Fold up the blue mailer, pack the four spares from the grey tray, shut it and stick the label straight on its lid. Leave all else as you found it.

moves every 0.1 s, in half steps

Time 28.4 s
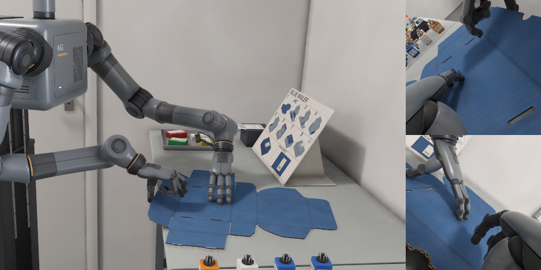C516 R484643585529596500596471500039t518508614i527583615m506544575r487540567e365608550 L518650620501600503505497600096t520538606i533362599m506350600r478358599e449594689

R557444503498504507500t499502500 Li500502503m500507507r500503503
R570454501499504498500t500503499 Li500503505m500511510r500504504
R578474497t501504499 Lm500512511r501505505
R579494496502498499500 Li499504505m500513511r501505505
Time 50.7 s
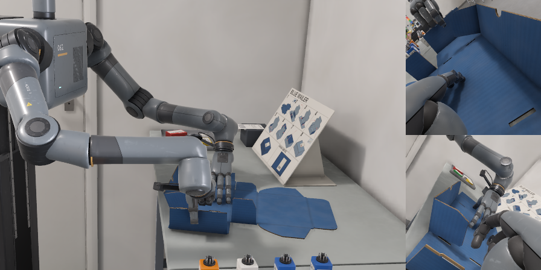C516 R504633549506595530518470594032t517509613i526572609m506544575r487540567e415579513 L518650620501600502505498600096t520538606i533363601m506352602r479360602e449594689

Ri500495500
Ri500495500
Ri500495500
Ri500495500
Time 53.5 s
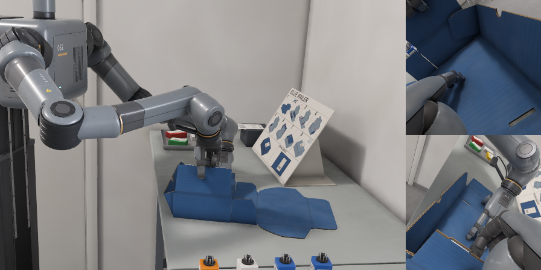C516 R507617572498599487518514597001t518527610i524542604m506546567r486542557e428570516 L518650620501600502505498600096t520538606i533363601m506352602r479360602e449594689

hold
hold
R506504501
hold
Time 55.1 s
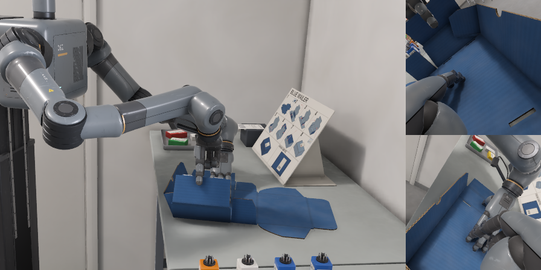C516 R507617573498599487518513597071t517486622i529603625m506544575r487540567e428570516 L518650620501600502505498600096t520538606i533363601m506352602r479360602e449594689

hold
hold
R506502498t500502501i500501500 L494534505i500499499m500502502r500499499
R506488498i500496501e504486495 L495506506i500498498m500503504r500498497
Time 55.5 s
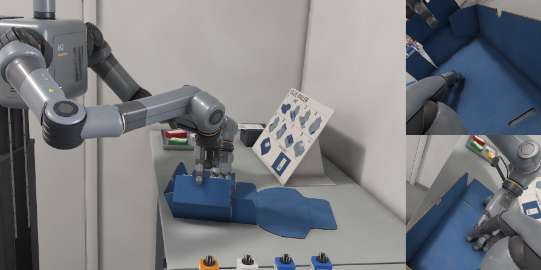C516 R507617573498599487518514597069t517488622i529603624m506544575r487540567e428570516 L518650620500600503505497600096t519537606i533362600m506351601r478359600e449594689

R508472501 L503474510509500506500i500498498m500505506r500497497
R508464514503504500500t500499499i500494500 L530446520504488502500i500500499m500509509
R505466531508508497500t500507502i500498501 L555434534499476498500i500501501m500506506r500500501
R507480547512510496500t499505501i500501499 L569448543494468499500i500501502m500499501r500502502
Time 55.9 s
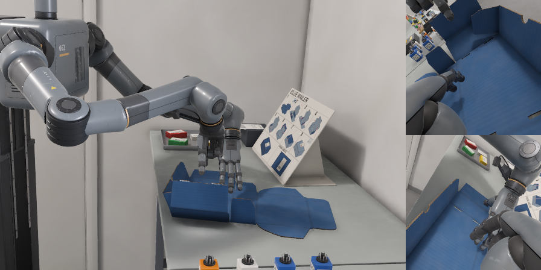C516 R509609577499600491522509597063t517492623i528598626m506544575r487540567e430568516 L526639626498600503493497600096t518535607i533361600m506358609r478357599e451591692

R507496537t500507502i500498500 L550476530494476499500i500502504m500498500
R505504514503502500500t500516502i499486501m500500498r500500498 L520496510i500502502m500498499
Rt500527502i498476500m500500497r500500497 L503502500i500501501m500498499
R498502497t501532500i498471498m500500497r500500497 L498500497
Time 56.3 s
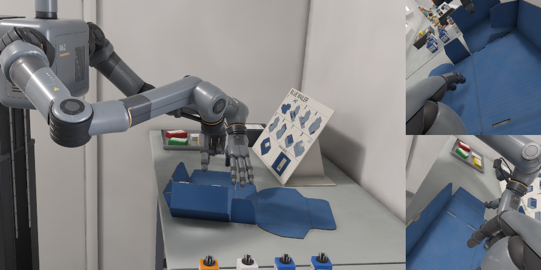C516 R510610580498600493524507597031t517514626i526577627m506544572r487540564e431569517 L531637628498600501485499599096t518535607i533363602m506354608r478359600e452589692

Rt500488498i502515498m500499500r500500499
Rt500490498i501511498m500500503r500500503
Rt499485498i501514498 L501502502
Rt500490498i501508498
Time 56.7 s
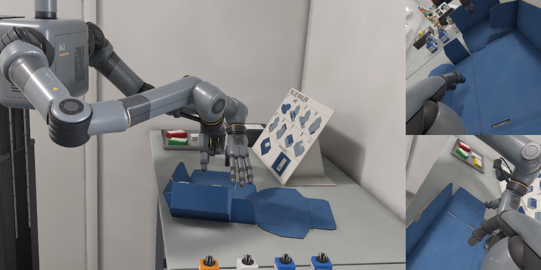C516 R510610581498600493524507597041t517507624i527585626m506544574r487540566e430569517 L531637628498600501486498599096t518535607i533363602m506354607r478359600e452589692

Rt500489499i501511499
Ri501507500
hold
R499500508502502499500 L512494506496494498500
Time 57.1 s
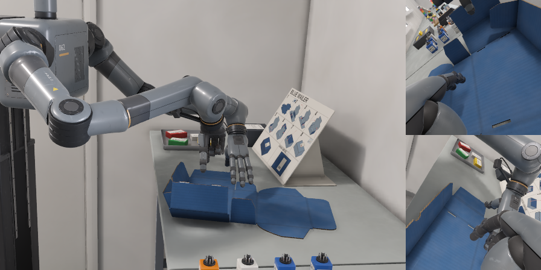C516 R510610581499600493524507597057t517496623i528596625m506544575r487540567e430569517 L531637628499600501485499599096t518535607i533363602m506354607r478359600e453589692

R499500518504504499500 L534486512491484494500
R500514527506506498500 L555480524491472494500
R505536531508508497500 L571478535492464496500
R505554524506506498500 L570480538492466496500
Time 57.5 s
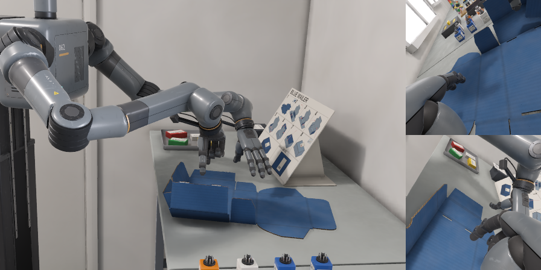C516 R510615586500600498529502596057t517496623i528596625m506544575r487540567e430572519 L544633634502600494464506593096t518535607i533363602m506354607r478359600e454588692

R503564510 L557484530493474498500
R500568503 L533490518496484498500
R500566500502500499500 L512496506
R497562500
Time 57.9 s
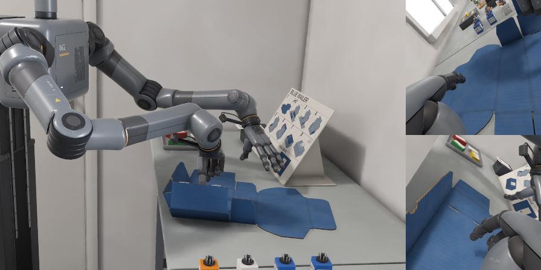C516 R511630587500600499529501596057t517496623i528596625m506544575r487540567e428577522 L551631637504600492455509589096t518535607i533363602m506354607r478359600e456586691

R497554500 L500500500500500500500
R498548501
R500542500
R500534500 L497500500
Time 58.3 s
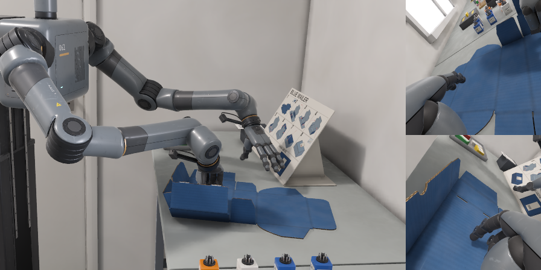C516 R511639587500600499529501596057t517496623i528596625m506544575r487540567e427581525 L551631637504600492455509589096t518535607i533363602m506354607r478359600e456586691

R500528500
R500520500
hold
hold
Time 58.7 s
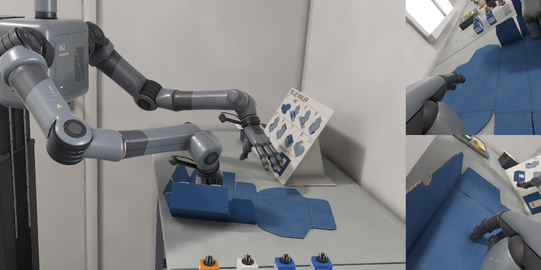C516 R511643587500600499529501596057t517496623i528596625m506544575r487540567e427582526 L550631637504600492455509589096t518535607i533363602m506354607r478359600e456586691

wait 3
R496498501
R494496502
hold
hold
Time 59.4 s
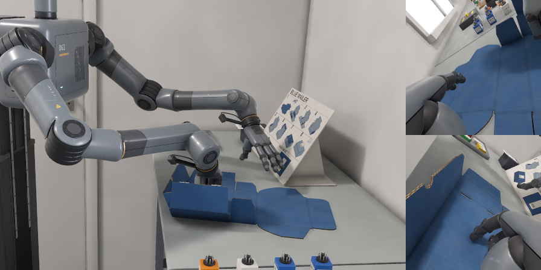C516 R510643587500600499529501596057t517496623i528596625m506544575r487540567e427582526 L550631637504600492455509589096t518535607i533363602m506354607r478359600e456586691

hold
R500502500
R500508500
R500512500
R499514498
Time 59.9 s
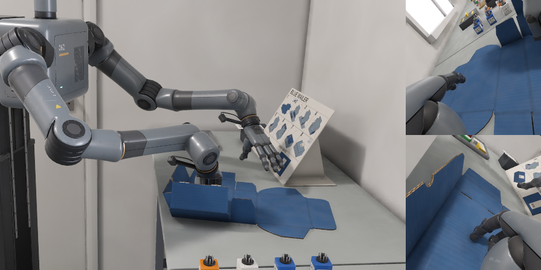C516 R510643587500600500529500596057t517496623i528596625m506544575r487540567e427582526 L550631637504600492455509589096t518535607i533363602m506354607r478359600e456586691

R499518498
L503502500
hold
hold
Rt500501501
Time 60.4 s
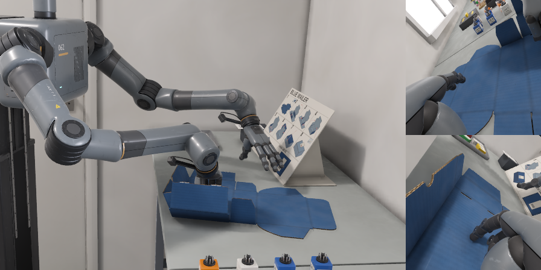C516 R510643588500600500529500596058t517496623i528596625m506544575r487540567e427583526 L550631637504600492455509589096t518535607i533363602m506354607r478359600e456586691

R499520498
R499526498
R499530498i500501499
R498532497t500502500i500499500
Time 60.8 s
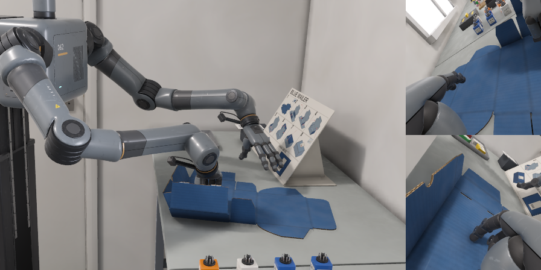C516 R510644588501600500529500596058t517495624i528595625m506544575r487540567e427583527 L550631637504600492455509589096t518535607i533363602m506354607r478359600e456586691

R499532496t500507501i499494501m500500498r500500498
Rt500508501m500500497r500500497
Rt500507501i500496501m500500497r500500497
Rt500506501i500497501m500500497r500500497
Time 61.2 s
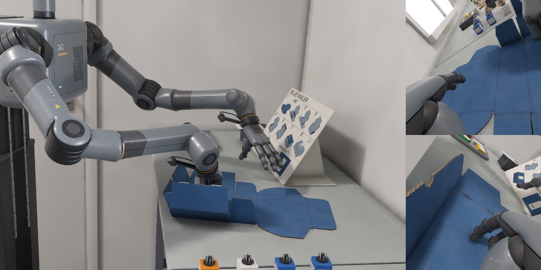C516 R510643588501600501529499596058t517495624i528594625m506544572r487540564e427583527 L550631637504600492455509589096t518535607i533363602m506354607r478359600e456586691

Rt500505501m500500497r500500497
Ri500498500r500501498 Li500501501m500500501
Lt500496504i499507507m500515510r501507506
Lt499490508i498516513m500561516r504542520
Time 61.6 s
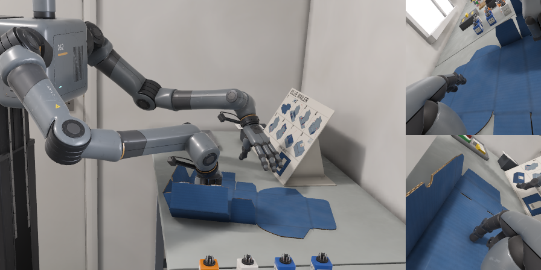C516 R510644588501600501529499596058t517495623i528594625m506544569r487541561e427583527 L550631637504600492455509589096t518533610i532367606m506365615r479364605e456586691

Lt499482512i497524517m500593487r508585504
Lt499482510i497524514m500578460r507587466
Lm500538458r504551450
Lt500494503m500509479r501515464
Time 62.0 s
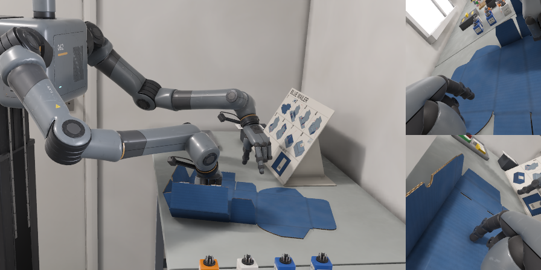C516 R510644588501600500529499596058t517495624i528594625m506544569r487541561e427583527 L550631637504600492455509589074t517514621i529393623m506456582r487458575e456586691

Lm500503493
Lm500500495r500501495
R499534496t500505501r500500501 Lm500500496
R499536496t500504501i500499501m500500501
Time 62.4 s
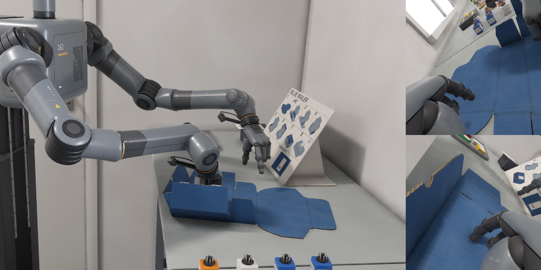C516 R510644588501600501529499596058t517494623i528594625m506544569r487541561e427583527 L550631637504600492455509589071t517513622i529394623m506456576r487460567e456586691

L507506500t500498501i499506502m500500499
Rt500503500m500500502r500499501 L510526503t500493502i499513502
Rt500505501i500498500 L510550507t500489501i499516499
Rt500510501i499494500m500500499r500500499 L510560510t500490501i499512497
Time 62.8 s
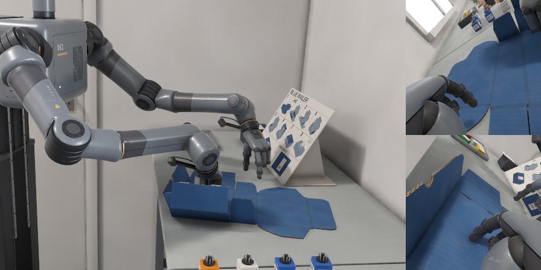C516 R510643588501600501529499596058t517494623i528594625m506544571r487540563e427583527 L550635638504600492455509589058t517506624i528408625m506456575r487460567e456586690

Rm500500497r500500497 L509558508t500490498i500509492
Rt500508501i500496501 L508552504t500489492i500505493
Rt500507501i500497501m500500497r500501498 L507544500t500490492i500503496
Rt500506501i500498501m500500499r500501500 L506528498t500489500i499509498m500500498r500500498
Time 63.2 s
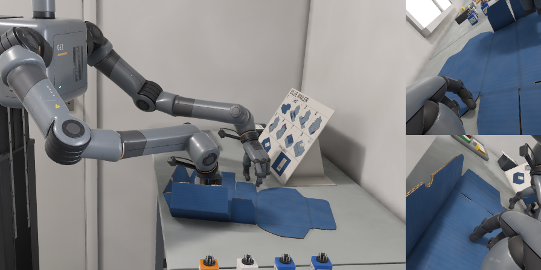C516 R510644588501600501529499596058t517494623i528594625m506544567r487541560e427583527 L551646639504600492455509589038t517491616i527417617m506456575r487460567e457587687

Rt500505501i500499500m500500501r500500501 Lt500501500i500501498m500500499r500500499
Ri500499500m500500502r500500502 Lt500498500i500501500
Rt500504501m500500503r500499503 Lt501491497i500505499m500500498r500500499
R499538496i500501500m500500503 Lt501486497i499511498m500500497r500500497
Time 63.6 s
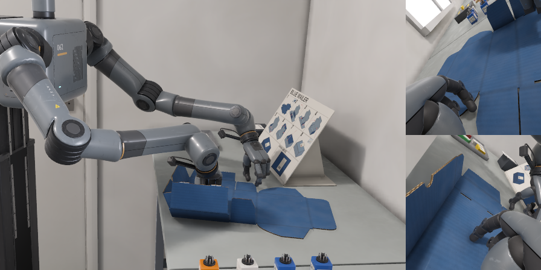C516 R510644588501600501529499596059t517494623i528594625m506544570r487541562e427583527 L551646639504600493455508589030t518486616i526424615m506456573r487460565e457586687

Rt500504501r500500502 L504506499t500491499i499506499m500500497
Rm500500502r500500502 L504496499t500497499i500501499m500500497r500500497
Lt500502499i501498499m500500497r500500497
Lt500502499i501498499m500500497
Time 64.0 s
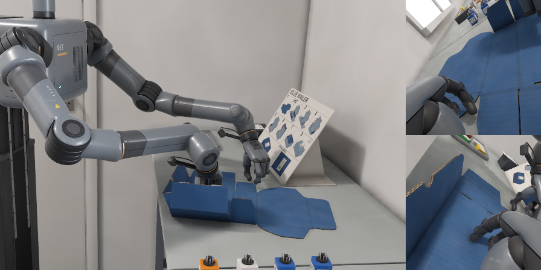C516 R510644588501600501529499596058t517494623i528594625m506544572r487540565e427583527 L550645639504600492455509589023t518481614i526427614m506456569r487460561e456587688

Rm500500501r500500501 L506510498t500509498i501491500m500500505r500500505
L506514498i501491501
L506512498
L507508500m500500502
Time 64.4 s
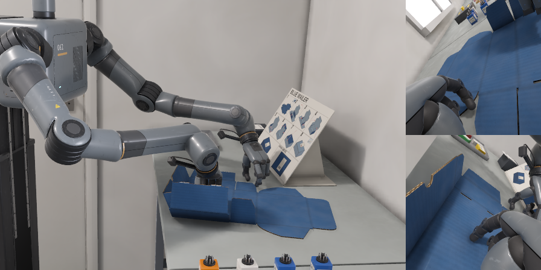C516 R510644588501600501529499596058t517494623i528594625m506544573r487540565e427583527 L551646639504600492455509589035t518489613i527418614m506456574r487460566e457587687

Lm500500501
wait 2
Rt500503500
L507506500
L510508500
L510510500
hold
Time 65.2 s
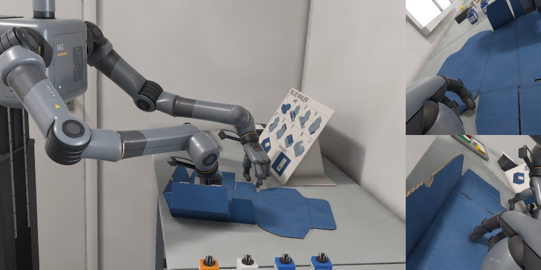C516 R510644588501600501529499596059t517494623i528594625m506544573r487540565e427583527 L551647639504600492455509589036t518489613i527418614m506456575r487460566e457586686

L507506500
Lt499501501
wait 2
L507510500
hold
L506512501
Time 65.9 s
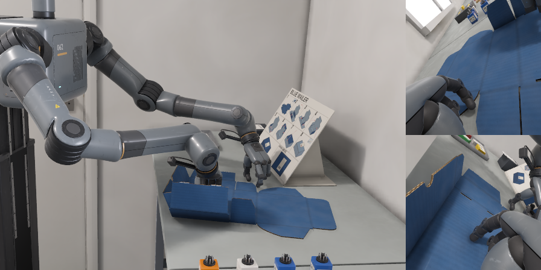C516 R510644588501600501529499596059t517494623i528594625m506544573r487540565e427583527 L551647639504600492455509589036t517489613i527418614m506456575r487460566e458586686

L506512501500502500500
hold
L506510498
L505510494
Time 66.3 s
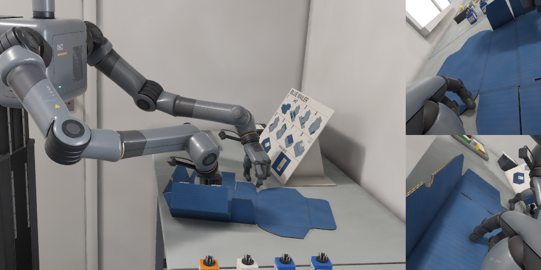C516 R510644588501600501529499596059t517494623i528594625m506544573r487540565e427583527 L551647639505600492455509589036t518489613i527418614m506456575r487460566e458586686

L505512486
L503512483t499500500
L503512483
L503510483
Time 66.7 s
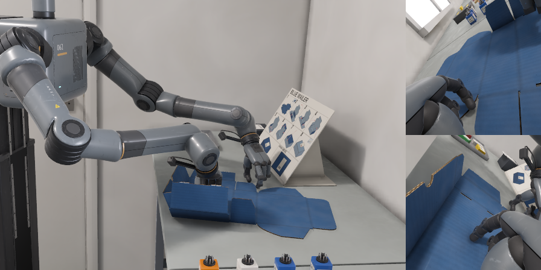C516 R510644588501600501529499596059t517494623i528594625m506544573r487540565e427583527 L551647637505600493456509589036t516490613i527418614m506456575r487460566e458586685

L504510485
L505512486t501500500
L503512488
Lt502498500
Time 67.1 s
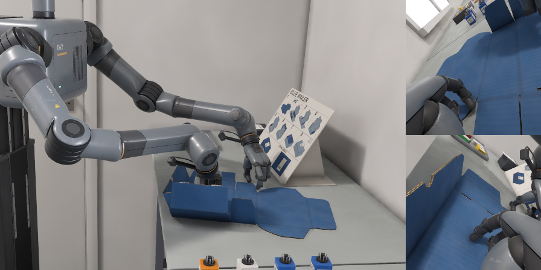C516 R510644588501600501529499596059t517494623i528594625m506544573r487540565e427583527 L551647635505600493456508589038t515491613i527418614m506456575r487460566e458586684

Lt503498500
Lt504497500
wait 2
Lt505497500
L504510489
L504504489t505496500
L504500489t505496499
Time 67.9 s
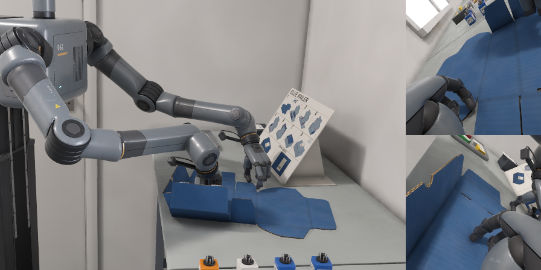C516 R510644588501600501529499596059t517494623i528594625m506544573r487540565e427583527 L551646635505600493456508589038t516491614i527418614m506456575r487460566e458586684

L503492488
L502486486t506495499
L501482484t506495498
L501482482t506494498
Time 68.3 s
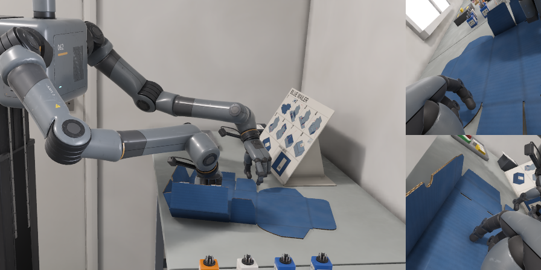C516 R510644588501600501529499596059t517494623i528594625m506544573r487540565e427583527 L551642635505600493456508589037t516491613i527418614m506456575r487460566e457586686

L502480476
L501478472
L501478467
L500482463t507494498
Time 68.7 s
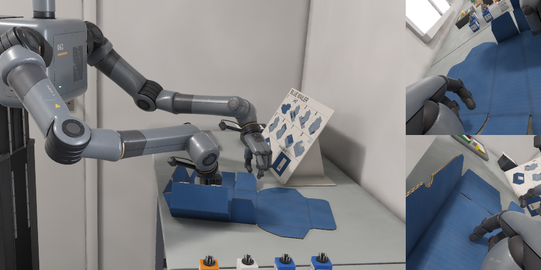C516 R510644588501600501529499596059t517493623i528594625m506544573r487540565e427583527 L551636632505600493456508589037t516490613i527418614m506456575r487460566e458586686

L499482458
L500486453
L502492452
L499496448
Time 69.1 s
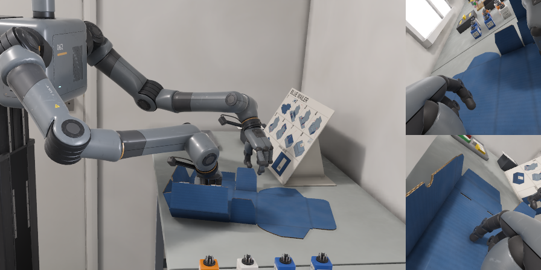C516 R510644588501600501529499596059t517494623i528594625m506544573r487540565e427583527 L549630623504600493456508589033t521486611i527418614m506456575r487460566e459585684

L499502448t501498501
L502502452t499500502
L501508454t498501502
R499538496 L501510464t498501501
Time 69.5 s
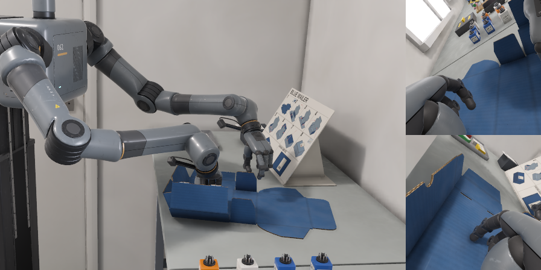C516 R510644588501600501529499596059t517494623i528595625m506544573r487540565e427583527 L548630613504600492456509589033t520487613i527418614m506456575r487460566e459586679

L505508479t498502501
Lt498502500
Lt498501500
Lt498501500
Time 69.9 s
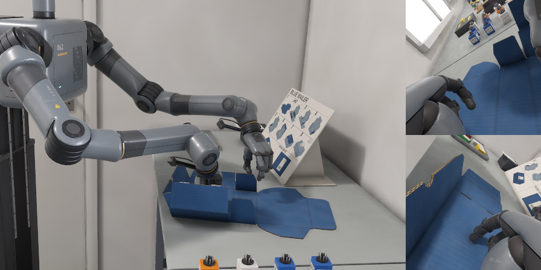C516 R510644588501600501529499596059t517494623i528594625m506544573r487540565e427583527 L548630612504600492456509589036t518489613i527418614m506456575r487460566e459586678

hold
hold
R498538494 L506506498
L507508500i500502497
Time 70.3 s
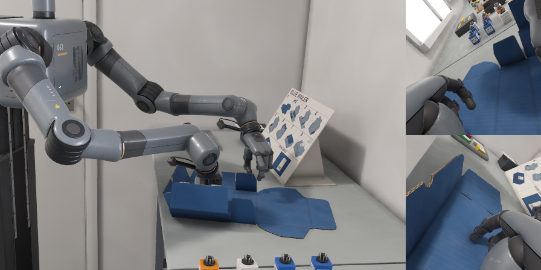C516 R510644588501600501529499596059t517494623i528594625m506544573r487540565e427583527 L548630612505600492456509589036t517490613i527418614m506456575r487460566e459586678

L506514511498504501500i500505495
L505520526498510501500i500505495
L503526535498512501500i499504498
L505526534498512501500i499504499
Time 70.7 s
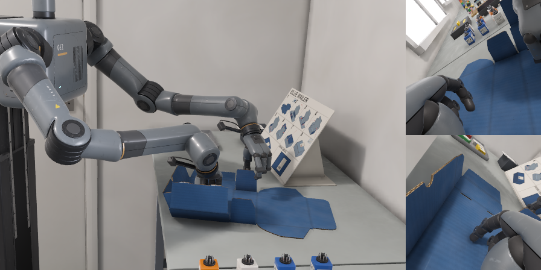C516 R510644588501600501529499596059t517494623i528594625m506544573r487540565e427583527 L548633617504600491461510591033t517490613i527424609m506456575r487460566e459586680

L505524531500512500500i499505500
L506520528500510500500i499505500
L505514516i499505500
Li499505500
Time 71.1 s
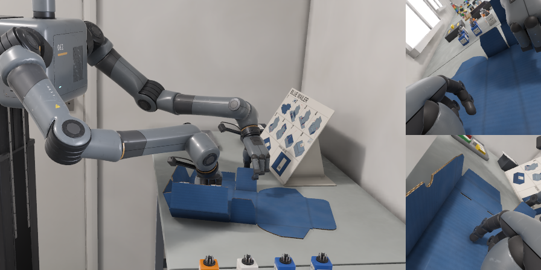C516 R510644588501600501529499596059t517494623i528594625m506544573r487540565e427583527 L548636622504599490467510594030t517490613i526430609m506456575r487460566e459585682

Li499505500
L506506498i499505500
Li499505500
Li499505500
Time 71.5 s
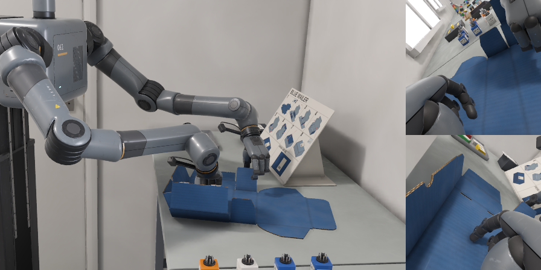C516 R510644588501600501529499596059t517494623i528594625m506544573r487540565e427583527 L547636622504599490467510594027t517490613i525436609m506456575r487460566e459585682

Li499505500
Li499505500
Li499505500
Li499505500
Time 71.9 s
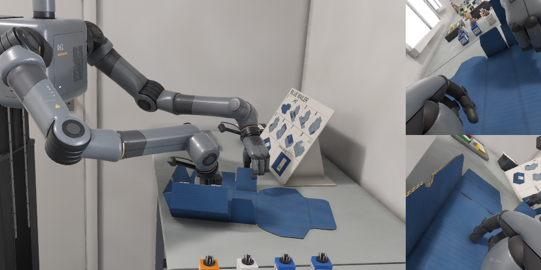C516 R510644588501600501529499596059t517494623i528594625m506544573r487540565e427583527 L547636622504599490467510594023t517490613i525444609m506456575r487460566e459585682

Li499505500
hold
Lt501494499i500503497m500500499
Lt501486498i499507494m500500497r500500497
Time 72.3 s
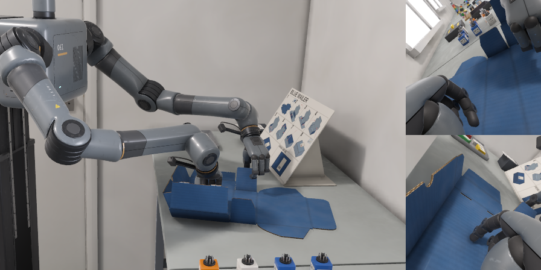C516 R510644588501600501529499596059t517494623i528594625m506544573r487540565e427583527 L547636622504599490467510594018t517486613i524449607m506456574r487460566e459585682

Lt501479496i499512490
Lt501481496i499511492m500500497r500500497
Lt501485493i499510495m500500497r500500497
Lt501487491i499509498m500500497r500500497
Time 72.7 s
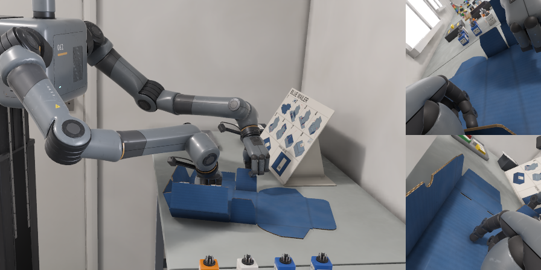C516 R510644588501600501529499596059t517494623i528594625m506544573r487540565e427583527 L547636622504599490467510594000t517473610i524458602m506456570r487460562e459585682

L504504499t501491493i499505500m500500497r500500497
L489496498499496496500t502492494i500503500m500500497r500500497
L469484498497494490500t503491494i500506496m500500497
L454482502498496487500t503495495m500500497r500499498
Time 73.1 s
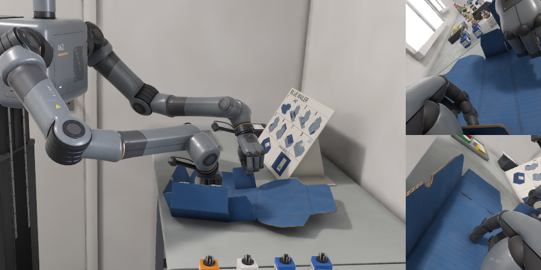C516 R510644588500600501529499596059t517494623i528594625m506544573r487540565e427583527 L543633622510599489465513593000t515470609i524456606m506456566r487460559e454590686

L448490504499498488500t504494495i499509493m500500497r500499498
R498536494 L445500503499500488500t504492495i499510491m500499498
L445510503499500488500t505491494i499512489m500499498r500499499
L445522503499500488500t506489494i499513487r500498499
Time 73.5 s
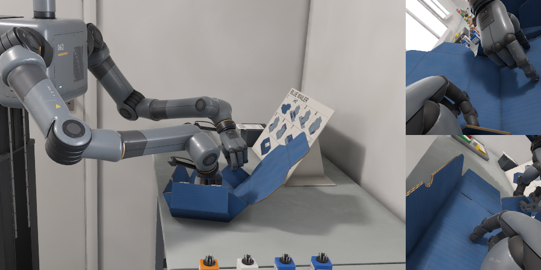C516 R510644588500600501529499596059t517494623i528594625m506544573r487540565e427583527 L533632623519597489466518592000t514470608i524456606m506455564r487458557e441597695

L446530505499500488500t507487493i499515486
L454538504499500488500
L462540503497502490500i499515485
L477532502499502496500
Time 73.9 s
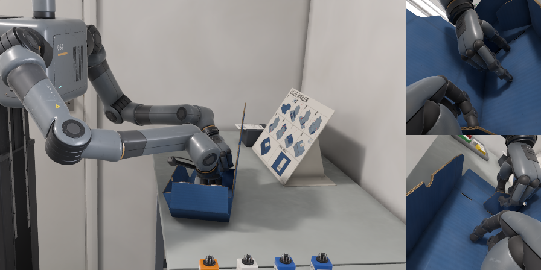C516 R510644588501600501529499596059t517494623i528594625m506544573r487540565e427583527 L522637625529595487468522592000t513469608i524456606m506455563r486457556e428602699

L493518500500500500500
hold
Lt509488494i499515484
R499532496t500503501m500500501
R498502494494502502500i500501500
